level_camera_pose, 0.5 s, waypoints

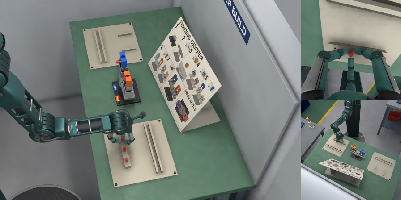R -80 1503 936, 0 100 0, -12 0 -99, 24, tips 0 -20 152, 17 10 152, -18 10 153. Base. Camera 1548, 2 80 60, 100 -2 0
R480876484500600500488500401024t500500500i500500500m500500500 B500500500

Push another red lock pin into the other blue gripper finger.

R480876484500600500488500401009t500508500i494497500m507496500
